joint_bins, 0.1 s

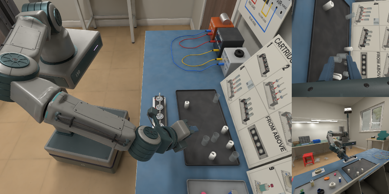R joints 69 82 61 75 -8 41 14, 676 -245 100, 57 59 -57, 55 24 80, 26. Torso joints 533. Base. Camera 617 -579 652, -18 63 -76, 97 22 -4

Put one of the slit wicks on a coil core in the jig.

127 124 123 134 139 113 148 61 128 128 128 128
